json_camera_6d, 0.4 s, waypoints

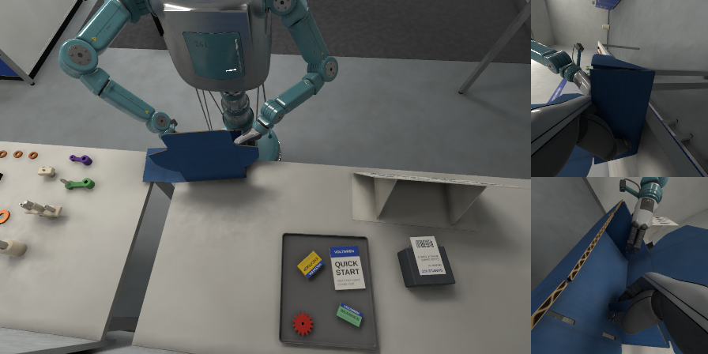R -278 -33 1096, -4 72 69, 95 24 -20, 0, tips 18 43 122, 19 56 123, 5 53 122. L -82 -56 1077, -2 94 33, 100 1 3, 6, tips 15 -37 124, 20 -58 123, 5 -58 124. Base. Camera 1791, -5 -44 -90
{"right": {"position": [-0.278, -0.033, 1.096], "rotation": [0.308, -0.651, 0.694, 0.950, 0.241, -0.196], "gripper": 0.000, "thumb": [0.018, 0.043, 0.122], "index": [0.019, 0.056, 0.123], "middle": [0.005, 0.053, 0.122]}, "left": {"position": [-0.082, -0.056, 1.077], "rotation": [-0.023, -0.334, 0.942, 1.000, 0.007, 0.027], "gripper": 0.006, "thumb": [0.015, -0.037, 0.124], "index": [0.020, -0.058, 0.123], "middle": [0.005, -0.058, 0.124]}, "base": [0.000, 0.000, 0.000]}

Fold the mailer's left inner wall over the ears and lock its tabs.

{"right": {"position": [-0.278, -0.031, 1.097], "rotation": [0.323, -0.654, 0.684, 0.945, 0.260, -0.198], "gripper": 0.000, "thumb": [0.019, 0.062, 0.113], "index": [0.020, 0.043, 0.118], "middle": [0.005, 0.051, 0.121]}, "left": {"position": [-0.083, -0.051, 1.080], "rotation": [0.004, -0.298, 0.955, 1.000, 0.028, 0.005], "gripper": 0.000, "thumb": [0.018, -0.059, 0.114], "index": [0.020, -0.050, 0.120], "middle": [0.005, -0.053, 0.122]}, "base": [0.000, 0.000, 0.000]}
